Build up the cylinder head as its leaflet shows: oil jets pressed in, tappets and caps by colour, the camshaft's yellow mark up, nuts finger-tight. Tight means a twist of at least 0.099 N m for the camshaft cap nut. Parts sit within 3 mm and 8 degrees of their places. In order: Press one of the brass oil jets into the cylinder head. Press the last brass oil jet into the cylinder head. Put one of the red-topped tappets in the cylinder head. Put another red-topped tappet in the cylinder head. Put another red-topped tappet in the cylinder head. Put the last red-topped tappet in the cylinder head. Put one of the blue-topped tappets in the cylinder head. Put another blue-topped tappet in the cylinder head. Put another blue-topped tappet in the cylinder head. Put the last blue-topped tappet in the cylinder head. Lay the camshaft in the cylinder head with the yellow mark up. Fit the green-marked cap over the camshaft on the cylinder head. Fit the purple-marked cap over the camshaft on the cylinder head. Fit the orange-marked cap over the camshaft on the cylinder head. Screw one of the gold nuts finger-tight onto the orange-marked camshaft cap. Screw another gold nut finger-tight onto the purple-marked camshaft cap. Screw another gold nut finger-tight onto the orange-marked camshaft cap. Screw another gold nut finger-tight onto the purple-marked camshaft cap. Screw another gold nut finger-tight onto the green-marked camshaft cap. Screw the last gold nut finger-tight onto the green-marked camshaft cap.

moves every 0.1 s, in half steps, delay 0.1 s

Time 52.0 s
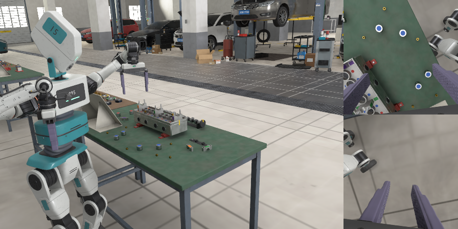C517 R363622545500600500527500404044e291580528 L442603693500600500404500473128e421562757

B497500438
R502500500 B497500442
L500500502 B497501445
B498501449
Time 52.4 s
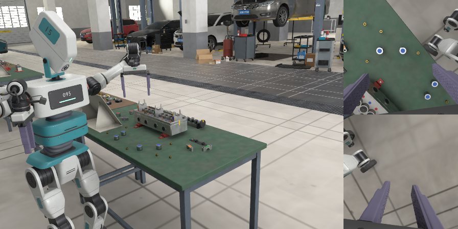C517 R337622542500600500506500400044e267580538 L445603670500600500400500493128e436562740

B498500454
B498500458
R500502500500498500500 B498500462
B499500467
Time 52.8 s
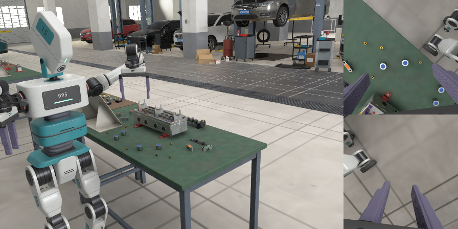C517 R322622542500600500495500400044e250580547 L444603657500600500400500505128e445562726

R502500500 B499500472
B499500477
L500500502 B499500481
B499500486
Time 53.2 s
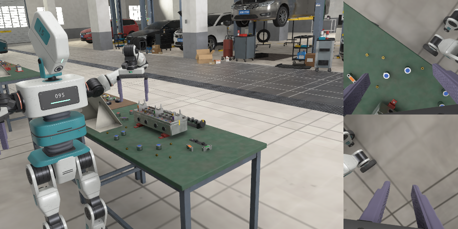C517 R312622543500600500487500401044e242580554 L443603647500600500401500514128e449562717

R502500500 B499500491
hold
B503500499
B509500500
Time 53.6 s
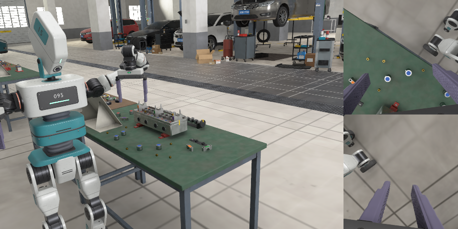C517 R310622544500600500485500401044e240580555 L443603646500600500401500515128e450562715

R500500498 B516500500
B523500500
B530500500
B537500500
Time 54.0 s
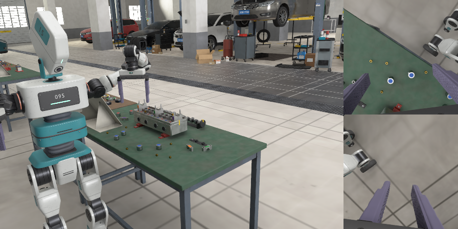C517 R316622536500600500485500401044e246580547 L448603638500600500401500515128e456562708

B543500500
B548500500
B553500500
B558500500
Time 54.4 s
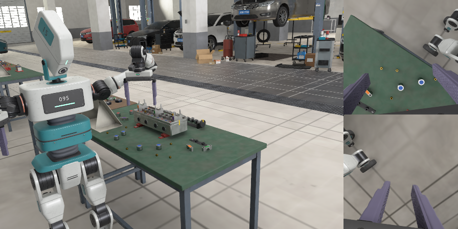C517 R328622519500600500485500401044e258580530 L461603621500600500401500515128e468562691

B562500500
B565500499
B568500499
B570500500
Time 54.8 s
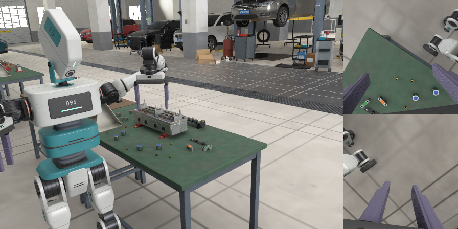C517 R342622499500600500485500401044e275580508 L475603601500600500401500515128e485562668

B571500500
B571500500
B571500500
B570500500
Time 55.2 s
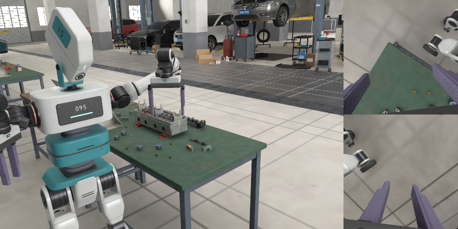C517 R363622471500600500485500401044e293580482 L496603572500600500401500515128e503562642

B568500500
B565500500
B562500500
B559500500
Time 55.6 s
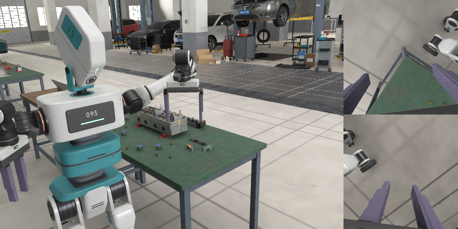C517 R378622450500600500485500401044e311580459 L511603552500600500401500515128e521562619

B555500500
B550500500
B544500500
B538500500
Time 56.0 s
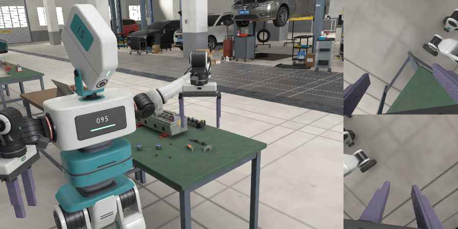C517 R394622429500600500485500401044e324580441 L527603531500600500401500515128e534562601

B531500500
B525500500
B518500500
B511500500
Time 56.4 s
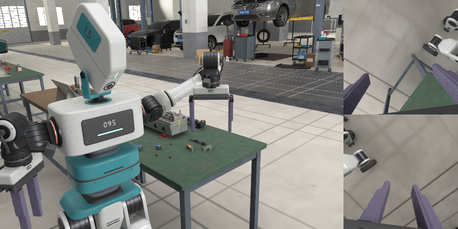C517 R400622420500600500485500401044e331580431 L534603521500600500401500515128e541562592

hold
B503500502
B506500506
B512500511
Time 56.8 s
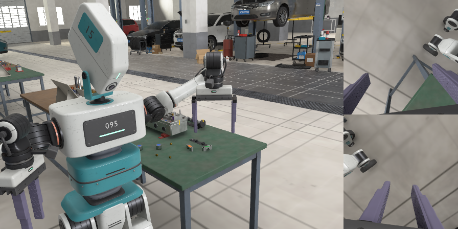C517 R402622419500600500485500401044e333580429 L534603521500600500401500515128e541562591

B517500515
B522500519
B526500523
L502500502 B530501528
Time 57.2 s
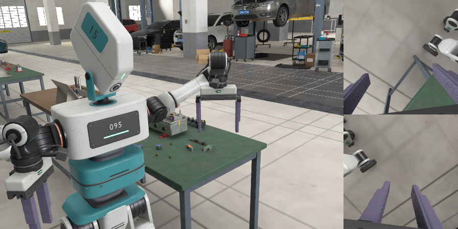C517 R412622412500600500490500400044e344580417 L540603520500600500401500510128e544562591

B534501531
R504500501 B539501535
B543502539
B546502542
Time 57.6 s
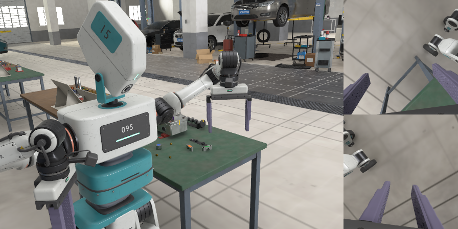C517 R435622400500600500500500400044e369580397 L551603521500600500400500500128e548562591

B549502545
B553502548
B556503552
B559503554
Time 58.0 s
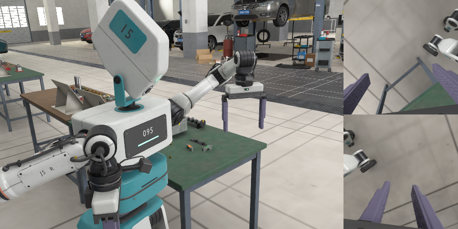C517 R469622386500600500514500401044e405580374 L566603523500600500401500486128e554562592

R502500500 B562503557
B565503559
B567504561
B568504562
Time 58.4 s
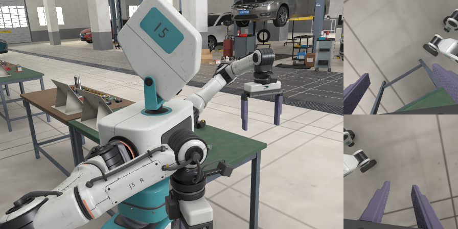C517 R520622376500600500534500406044e453580353 L588603529500600500406500466128e561562594

B570504564
B572505566
B573505567
B573505567
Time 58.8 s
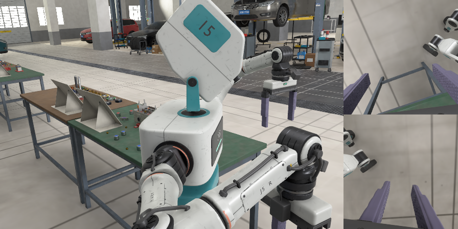C517 R571622376500600500552501415044e511580340 L607603540500600500414500448128e568562598

B574504568
L498500502 B574504568
B574505568
B574505568
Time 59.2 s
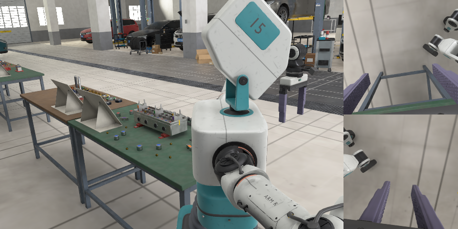C517 R623622387500600500569501427044e572580339 L624603555500600500427500432128e574563604

B573504567
B572504566
B571504565
B570504564
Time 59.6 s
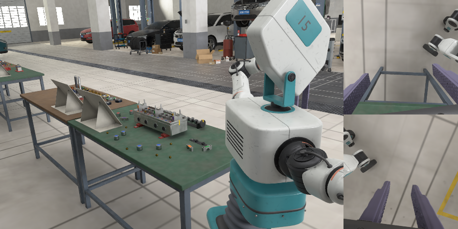C517 R671622408499600500582501443044e630580351 L638603573500600500442500418128e579563610

B568504562
B566504560
B563503558
B561503555
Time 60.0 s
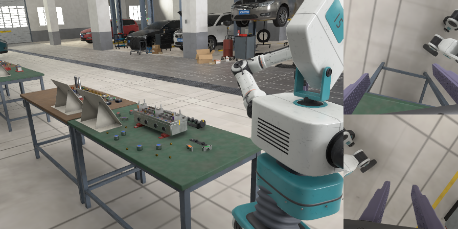C517 R706622432499600500590501457044e681580372 L647603589500600500457500410128e582563617

L500500500 B558503553
B555503550
B551502547
B548502544
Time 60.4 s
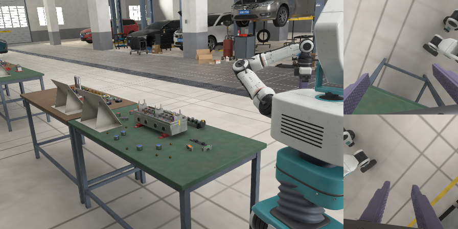C517 R736622461499600500596500472044e719580396 L652603606500600500471500404128e584562623

B544502541
B541501537
B537501533
B532501530
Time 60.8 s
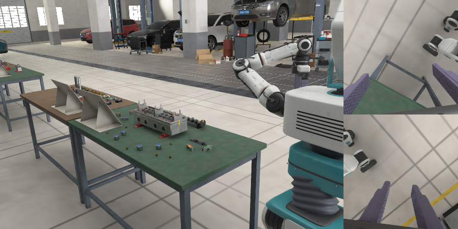C517 R755622485500600500599500484044e745580418 L654603619500600500483500401128e585562628

B527501526
B523500522
R498500498 L500500498 B519500517
R501500496 L502500498 B515500513
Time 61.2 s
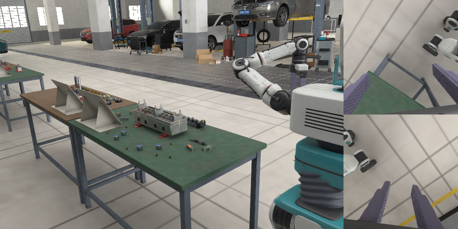C517 R765622501500600500600500491044e759580432 L655603627500600500491500400128e584562630

B510500509
B505500505
hold
hold
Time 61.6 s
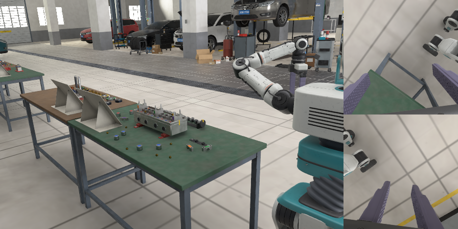C517 R768622506500600500600500493044e762580435 L655603630500600500493500400128e585562631

hold
hold
hold
B503500502
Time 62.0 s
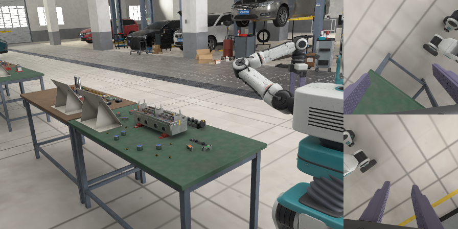C517 R768622506500600500600500493044e762580435 L655603630500600500493500400128e585562631

B507500505
B512500509
B517500513
B522500517
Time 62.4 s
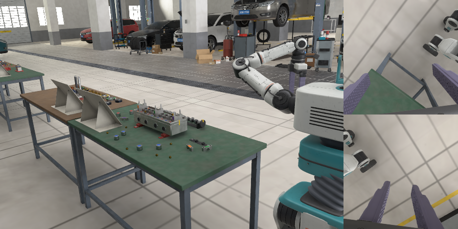C517 R771622512500600500600500496044e768580441 L655603633500600500496500400128e585562632

B527501521
B531501525
B536501528
R500500502 B540501531
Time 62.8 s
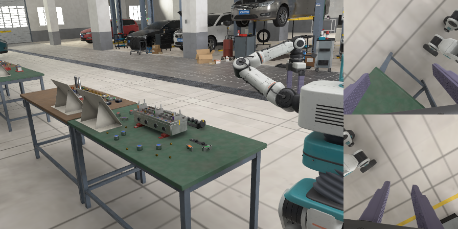C517 R781622530500600500600500503044e783580460 L656603642500600500503500400128e586562637

L500500500 B544501534
B548502537
B552502540
B555502543
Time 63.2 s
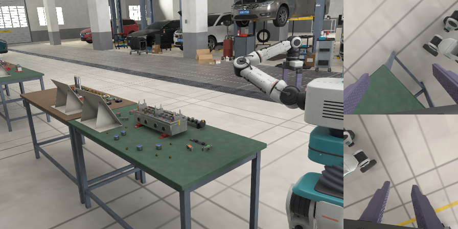C517 R793622560500600500599500514044e803580490 L656603657500600500514500401128e588562644

B558502546
B561503548
R500500502 B564503550
L498502502 B567503552
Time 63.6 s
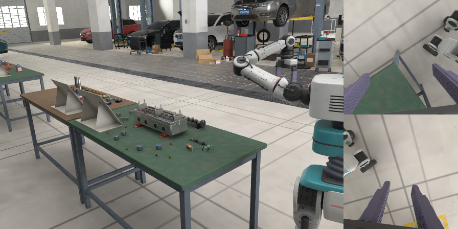C517 R803622600500600500596500529044e823580532 L654603676500600500528500404128e588562652

B569503553
B570504554
B571504556
B572504557
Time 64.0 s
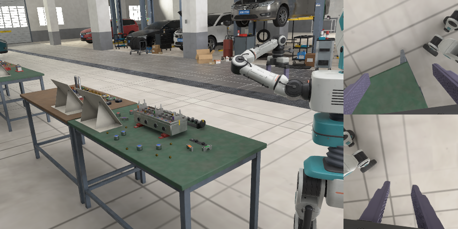C517 R808622647500600500590500544044e839580583 L648603697500600500544500410128e587563662

B574504557
B574504558
B574504558
B574504557
